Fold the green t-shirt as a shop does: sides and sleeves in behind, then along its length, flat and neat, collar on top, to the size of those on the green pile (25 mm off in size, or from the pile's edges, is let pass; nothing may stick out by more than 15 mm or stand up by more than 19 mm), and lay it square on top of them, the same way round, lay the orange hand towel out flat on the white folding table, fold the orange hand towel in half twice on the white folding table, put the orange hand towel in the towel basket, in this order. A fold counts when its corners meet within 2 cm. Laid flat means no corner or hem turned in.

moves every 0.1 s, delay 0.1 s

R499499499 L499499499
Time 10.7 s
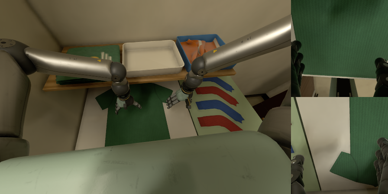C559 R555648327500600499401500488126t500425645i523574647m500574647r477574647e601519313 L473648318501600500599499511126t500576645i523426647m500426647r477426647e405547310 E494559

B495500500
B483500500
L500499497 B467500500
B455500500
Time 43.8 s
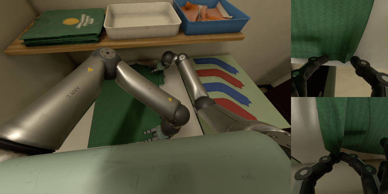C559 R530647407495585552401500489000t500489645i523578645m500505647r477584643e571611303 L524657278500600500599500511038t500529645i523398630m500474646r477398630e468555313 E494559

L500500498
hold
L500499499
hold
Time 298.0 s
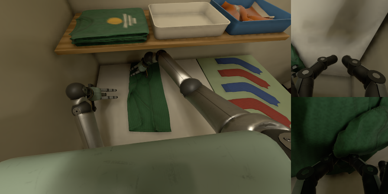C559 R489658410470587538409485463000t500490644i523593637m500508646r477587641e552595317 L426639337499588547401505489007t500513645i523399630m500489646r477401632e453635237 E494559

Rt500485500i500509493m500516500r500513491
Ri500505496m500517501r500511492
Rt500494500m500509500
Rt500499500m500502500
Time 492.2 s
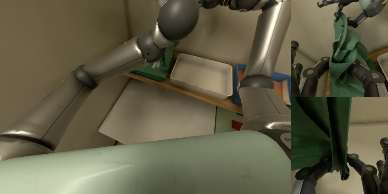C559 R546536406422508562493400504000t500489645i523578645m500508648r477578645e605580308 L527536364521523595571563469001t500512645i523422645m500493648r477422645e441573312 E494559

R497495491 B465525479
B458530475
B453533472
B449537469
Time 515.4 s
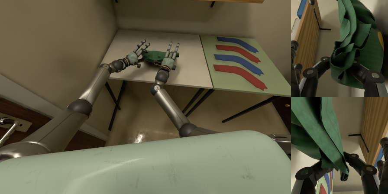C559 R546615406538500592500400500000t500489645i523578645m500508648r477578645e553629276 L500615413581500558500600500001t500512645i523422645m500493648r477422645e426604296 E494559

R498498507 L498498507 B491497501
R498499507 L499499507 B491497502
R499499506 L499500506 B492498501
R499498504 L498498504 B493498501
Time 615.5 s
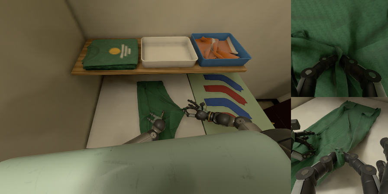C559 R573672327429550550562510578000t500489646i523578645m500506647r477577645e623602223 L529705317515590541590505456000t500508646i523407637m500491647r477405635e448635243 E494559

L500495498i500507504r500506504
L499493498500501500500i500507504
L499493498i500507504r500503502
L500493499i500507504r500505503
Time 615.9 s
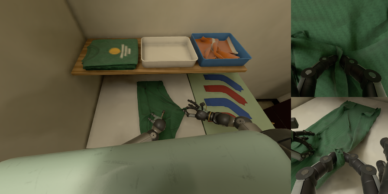C559 R573672327429550550562510578000t500489646i523578645m500506647r477577645e623602223 L529703317515590541589505455000t500508646i523416642m500491647r477411640e448635243 E494559

L500493498
L500494498i500503501r500503502
L499495499r500502501
Li500502500r500502501
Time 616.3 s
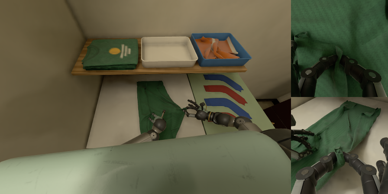C559 R573672327429550550562510578000t500489646i523578645m500506647r477577645e623602223 L529701316515590541589505455000t500508646i523421645m500491647r477414642e447635243 E494559

L499499499r500501500
Lr500501501
Lr500502501
hold
Lr500499499
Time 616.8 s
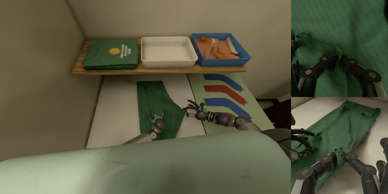C559 R573672327429550550562510578000t500489646i523578645m500506647r477577645e623602223 L529701316515590541589505455000t500508646i523422645m500492647r477418644e447635243 E494559

Lr500500499
Lr500501500
Lr500503501
L500498499501501500500r500504502
L502495497501503500500r500504502
L503493496500505501500
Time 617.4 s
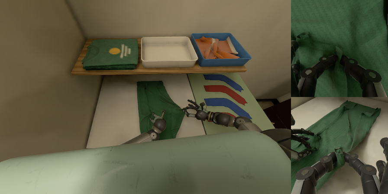C559 R573672327429550550562510578000t500489646i523578645m500506647r477577645e623602223 L529700316516590542589506454000t500508646i523422645m500492647r477420644e447635243 E494559

L504493496500506501500
L505494496500506501500
L506495495500507502500
L507496494501508502500
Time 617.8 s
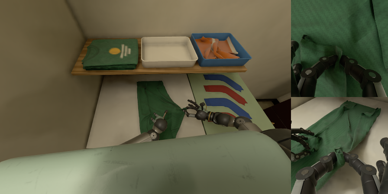C559 R573672327429550550562510578000t500489646i523578645m500506647r477577645e623602223 L531698315518590540584507447000t500508646i523422645m500492647r477422645e446635244 E494559

L507498494501508501500
L506500494500507501500
L507501493500507501500
L508503493500507501500
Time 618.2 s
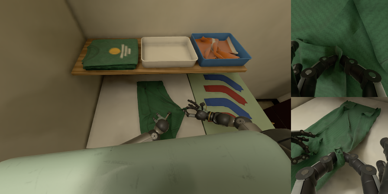C559 R573672327429550550562510578000t500489646i523578645m500506647r477577645e623602223 L535698312520590538576510436000t500508646i523422645m500492647r477422645e447634244 E494559

L508504493500507501500
L507505494500506500500
L507506494500506500500
L505505495500505500500
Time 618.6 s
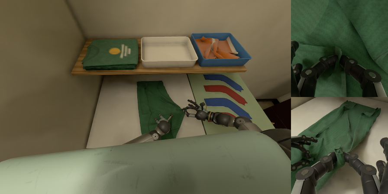C559 R573672327429550550562510578000t500489646i523578645m500506647r477577645e622602223 L539700310523590536570511429000t500508646i523422645m500492647r477422645e449634244 E494559

hold
hold
L499499499
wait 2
L500502499499499503500t500468478i500499500m500547463
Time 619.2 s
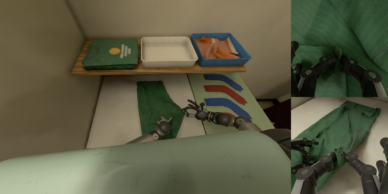C559 R573672327429550550562510578000t500489646i523578645m500506647r477577645e622602223 L539701309524590536568511428000t500508646i523422645m500492647r477422645e449634244 E494559

L500504499499499506500t500479486i500493497m500534477r500493496
L500504500500499505500t500501496i500482490m500507494r500482489
L500504500t500515499i500482489m500487499
Lt500517500m500483500r500486491
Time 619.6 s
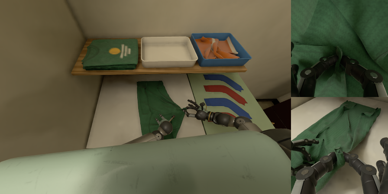C559 R573672327429550550562510578000t500489646i523578645m500506647r477577645e622602223 L540703309518592535569514429000t500510644i523412640m500492646r477412640e451634246 E494559

Lt500518501i500490492m500481501r500490493
Lt500509501i500493494m500491501r500492494
L500498499t500503500m500498500
L500497499t500499500i500497498
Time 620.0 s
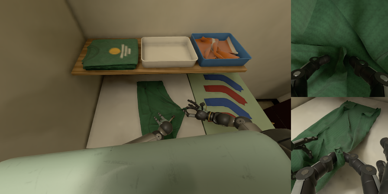C559 R573672327429550550562510578000t500489646i523578645m500506647r477577645e623602223 L540703309518592535569514429033t500526645i523400630m500475646r477399630e452634246 E494559

L500495498
L498492498m500501500e496500504
L498490498
hold
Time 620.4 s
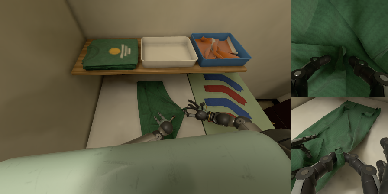C559 R573672327429550550562510578000t500489646i523578645m500506647r477577645e622602223 L539701309518592535569514429031t500525645i523397629m500476646r477398629e451634247 E494559

hold
L499499499
hold
R500499499 L499497499
R502501499499502498500 L498489498500501498500
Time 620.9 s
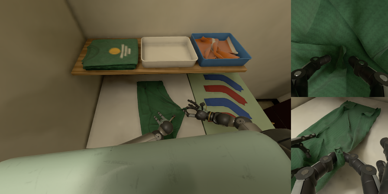C559 R573672327429550550562510578000t500489646i523578645m500506647r477577645e622602223 L539700308518592535569514429030t500525645i523397629m500477646r477398629e450634247 E494559

R504504499498504497500 L496481498500501496500
R505505499497504496500 L494480498500500496500
R506505499497504496500 L494484499500499497500
R506505500497504496500 L492487500500497498500
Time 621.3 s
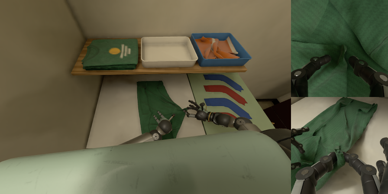C559 R575674327433554551565510575000t500489646i523578645m500506647r477577645e622602222 L538694308522591535569511428030t500525645i523397629m500477646r477398629e447634245 E494559

R506505500497505496500 L489489501500496498500
R506505500497505496500 L486489501500495499500
R506506499497505496500 L483490502499495499500
R506506500496505495500 L479490503499495499500
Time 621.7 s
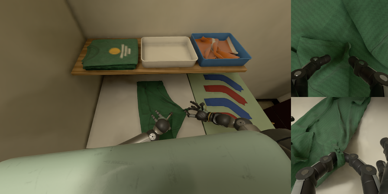C559 R578677327440560553571509570000t500489646i523578645m500506647r477577645e621602220 L534689309522591536573509432030t500525645i523397629m500477646r477398629e443635244 E494559

R506506500496505495500 L476491504499495499500
R505506500496505495500 L473491505500494499500
R505508499496506495500 L470491506500494498500
R505508500496506495500 L467491507500494498500
